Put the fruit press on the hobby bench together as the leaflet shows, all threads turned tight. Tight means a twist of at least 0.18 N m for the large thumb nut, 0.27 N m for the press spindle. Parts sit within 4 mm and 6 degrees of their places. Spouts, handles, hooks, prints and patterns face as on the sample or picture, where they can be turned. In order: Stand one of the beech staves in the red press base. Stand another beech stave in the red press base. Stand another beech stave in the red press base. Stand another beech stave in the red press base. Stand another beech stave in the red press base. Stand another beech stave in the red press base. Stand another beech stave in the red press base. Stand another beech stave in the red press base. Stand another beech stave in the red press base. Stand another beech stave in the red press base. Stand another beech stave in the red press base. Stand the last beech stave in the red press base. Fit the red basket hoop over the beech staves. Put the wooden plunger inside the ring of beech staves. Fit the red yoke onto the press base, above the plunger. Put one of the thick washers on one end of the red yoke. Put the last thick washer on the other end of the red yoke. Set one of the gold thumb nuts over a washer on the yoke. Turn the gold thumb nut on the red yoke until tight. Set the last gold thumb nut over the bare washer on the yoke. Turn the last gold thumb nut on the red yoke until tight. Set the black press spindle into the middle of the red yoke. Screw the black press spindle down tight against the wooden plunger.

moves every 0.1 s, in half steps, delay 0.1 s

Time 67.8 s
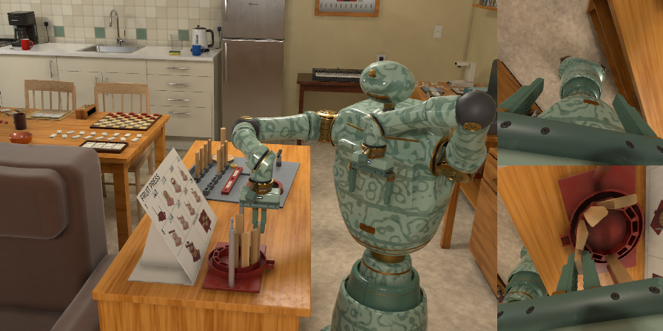C520 R511674593500600500401500510009e500617664 L592649606500600500430500571110e637570555

R502510501
R502510501
hold
hold
R500500500
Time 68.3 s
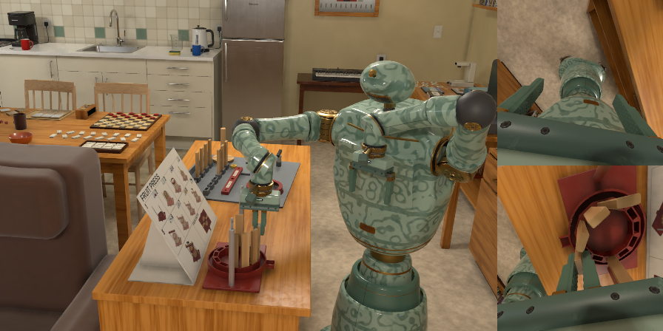C520 R511675593499600500401500510009e500618664 L592649606500600500430500571110e637570555

hold
hold
hold
hold
R500500500500500500525
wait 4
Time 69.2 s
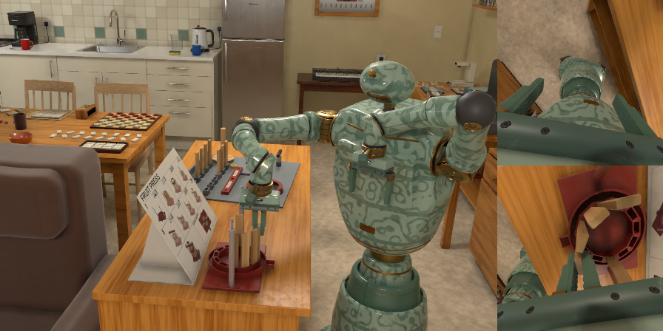C520 R511675593500600500401500510009e500618664 L592649606500600500430500571110e637570555

hold
hold
hold
R502492501
R502482501
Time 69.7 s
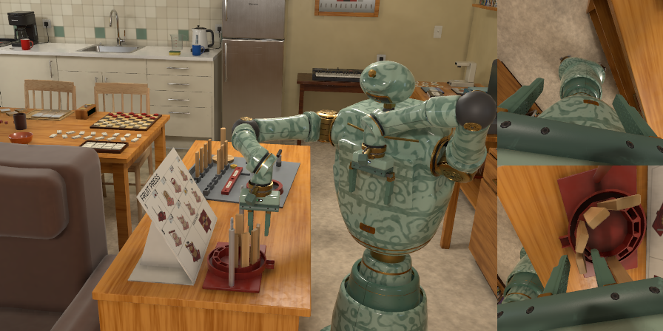C520 R511675593500600500401500510034e500618664 L592649606500600500430500571110e637570555

R502464504
R502444504
R502434514
R506438533
R509454565
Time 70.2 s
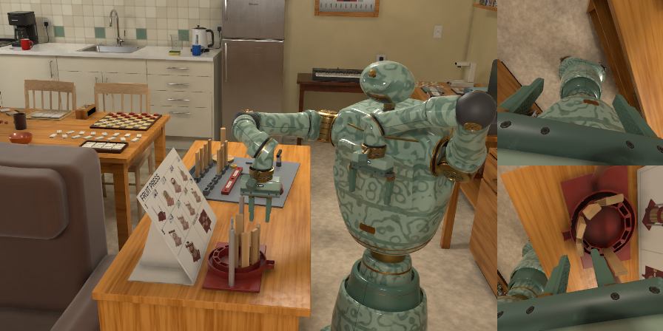C520 R511663595500600500401500510034e500612665 L592649606500600500430500571110e637570555

R511470596
R509484616501502498500
R505496626
R495508629501502498500
R484516628503502500500
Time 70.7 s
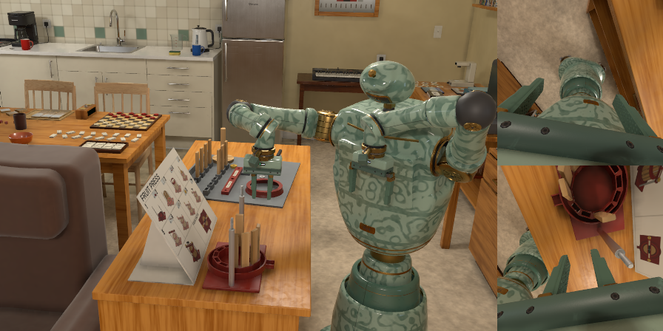C520 R513658621500600499401500511034e494609687 L592649606500600500430500571110e637570555

R472522624503504500500
R462524620
R453524619
R447520617500502500500
R443516616502504501500
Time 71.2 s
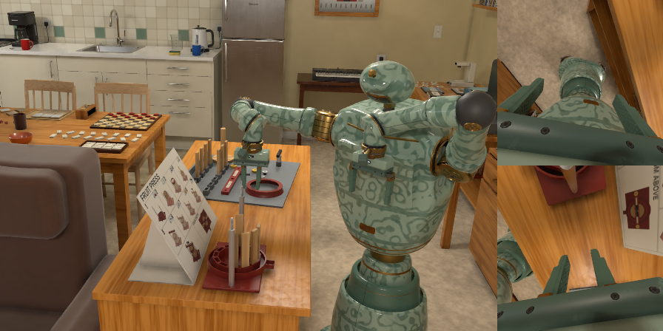C520 R504663652500600499401500513034e497614721 L592649606500600500430500571110e637570555

R441512615
R439508616503502500500
R439502616503502500500
R439496616502504501500
R439494616
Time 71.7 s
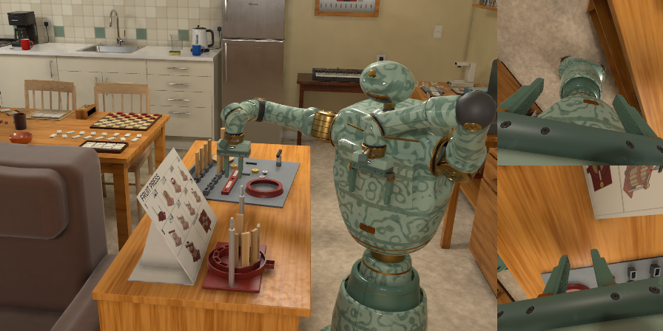C520 R489665682500600500401501515034e512620747 L592649606500600500430500571110e637570555

R439490616502502501500
R437488615503502500500
R439486616e530506526
R439484616502502501500e526502518
R441480615502504501500e521496515
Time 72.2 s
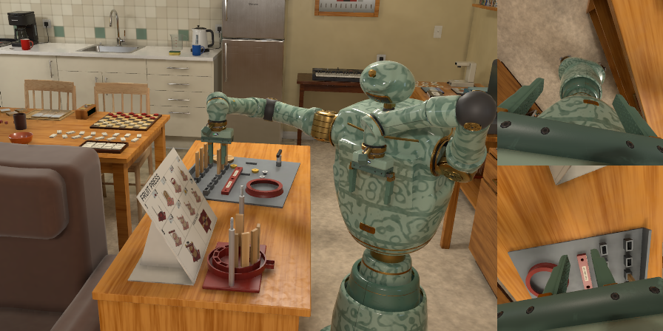C520 R473662711501600499402501517034e523623758 L592649606500600500430500571110e637570555

R443480616e510492507
R445482617e503490502
R446484619502502501500e495488497
R447492617502504501500e487488491
R450504609e479492485
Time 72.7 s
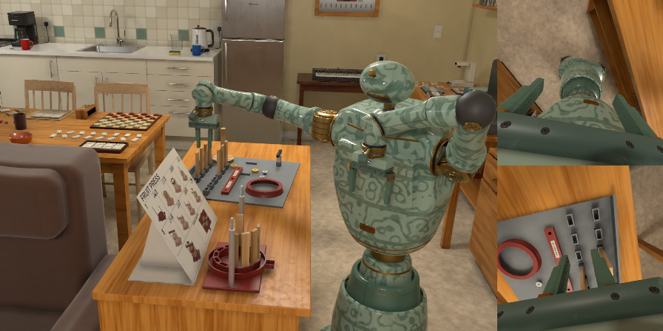C520 R459657740501600499402501520034e526621760 L592649606500600500430500571110e637570555

R459526593
R470548567
R481566541
R492572519
R498564506
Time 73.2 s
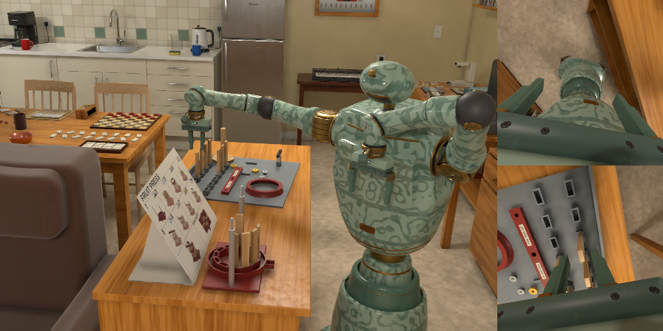C520 R451668758501600499402501521034e522621757 L592649606500600500430500571110e637570555

R502546501
R500524500
R500508500
hold
hold
R502500501500500500466
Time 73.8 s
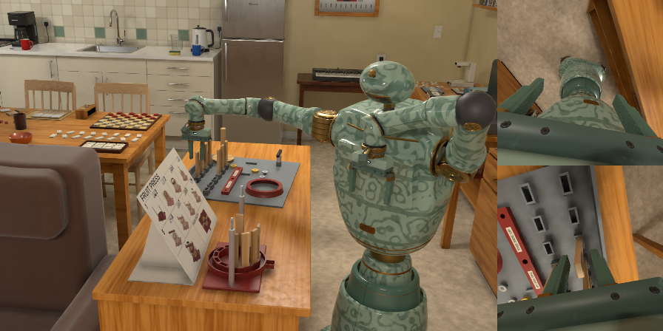C520 R451677758500600500402500521034e522622757 L592649606500600500430500571110e637570555

hold
hold
hold
R502494501502502501500
R503484500
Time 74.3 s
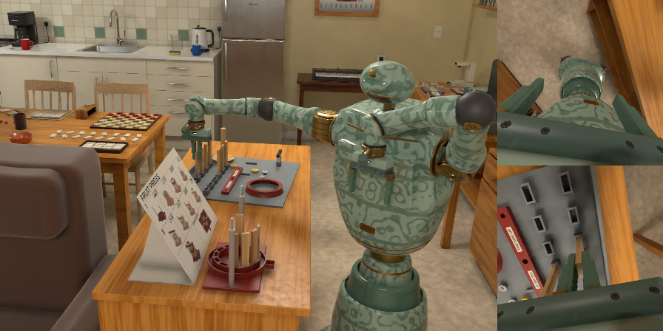C520 R451677758500600500402500521009e522622757 L592649606500600500430500571110e637570555

R506466499
R504444498e500496500
R507432490e494496498
R512430472498498499500
R524442448500496500500
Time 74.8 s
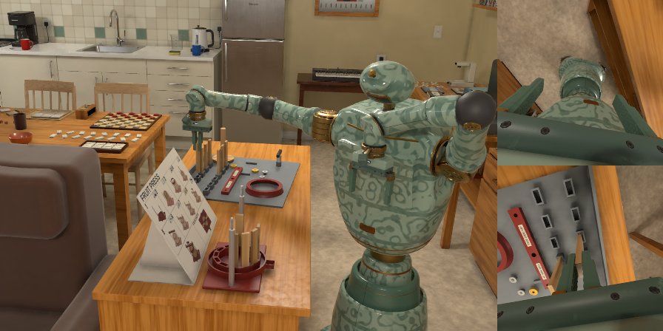C520 R452665757499600500402499521009e523621758 L592649606500600500430500571110e637570555

R537462423501492498500
R546480403501490498500
R551494392498488499500e513508509
R552504387498486499500e507510505
R555508387498486499500e498510499
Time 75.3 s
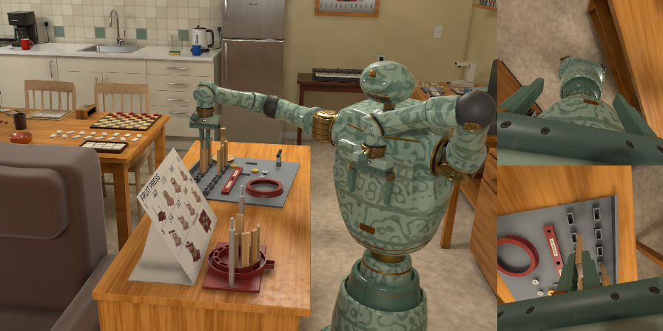C520 R462658734499600501401499513009e526620760 L592649606500600500430500571110e637570555

R555508387498486499500e489506492
R555510387497486498500e479506485
R553508386497486498500e472504480
R555508387498486499500
R555506387498484499500
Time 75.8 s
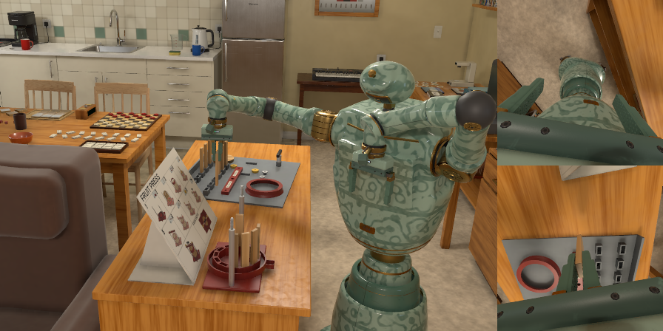C520 R476660706500600501400500501009e523622758 L592649606500600500430500571110e637570555

R553504386498484499500
R553500386498486499500
R555496387498486499500
R555490387498486499500
R556486388498486499500e443478421
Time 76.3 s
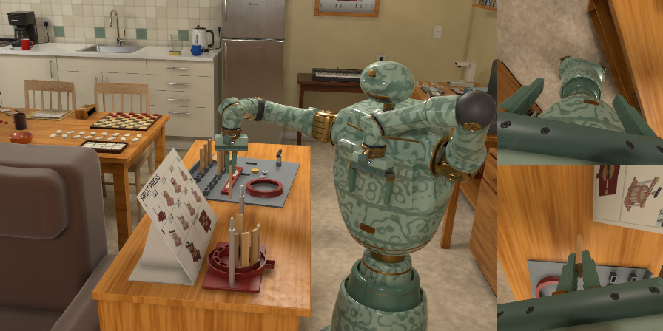C520 R489660677499600501401500488009e511620746 L592649606500600500430500571110e637570555

R558482389498486499500e447472409
R557476391498484499500
R555474390498484499500
R554474389498486499500
R548478387498486499500
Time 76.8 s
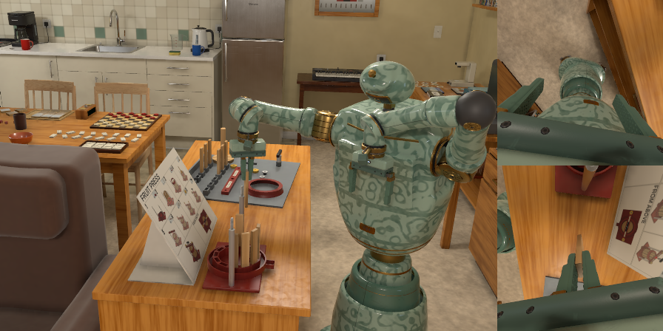C520 R503655649500600501403500475009e498613722 L592649606500600500430500571110e637570555

R538486383498486499500
R529496379500486500500
R520506377500486500500
R513516380497488500500
R506528387497490500500
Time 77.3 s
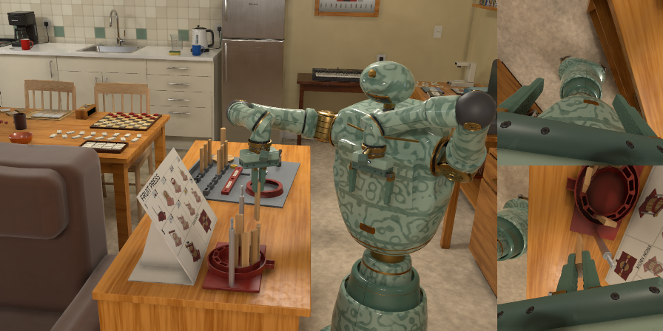C520 R510654618500600501407501463009e494609690 L592649606500600500430500571110e637570555

R502540406497492500500
R500550434
R499548463
R499538484
R501522496
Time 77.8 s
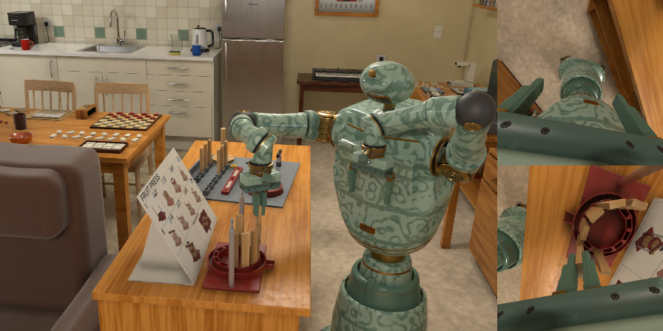C520 R511664601500600500409500459009e497614671 L592649606500600500430500571110e637570555

hold
R502502501
hold
hold
R500500500
R496504499
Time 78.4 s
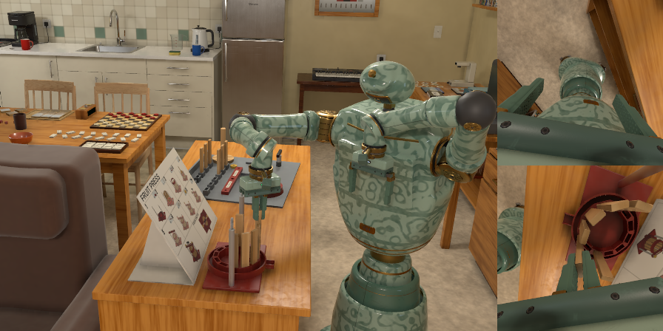C520 R511666600500600500409500459009e497615671 L592649606500600500430500571110e637570555

R494508498
R496510499
R497510500500498500500
R500510500
R500510500
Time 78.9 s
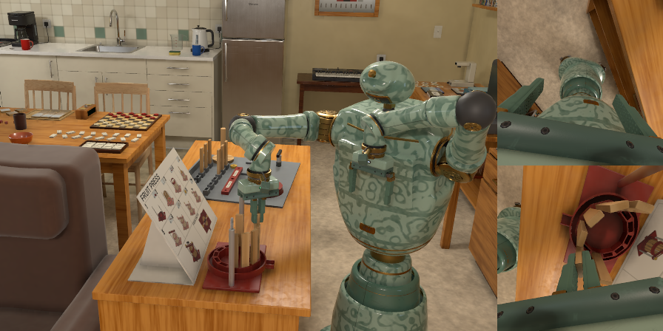C520 R509669600500600500409500458009e497617671 L592649606500600500430500571110e637570555

R502510501
R502510501
R502510501
R500510500
R500510500
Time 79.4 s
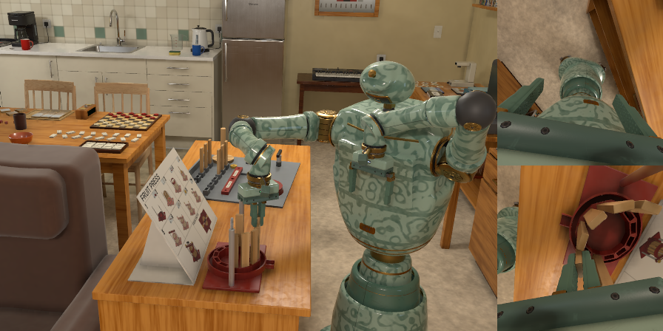C520 R510672600500600500409500458009e497618671 L592649606500600500430500571110e637570555

R500510500
R502512501
R502512501
R502510501
R502510501
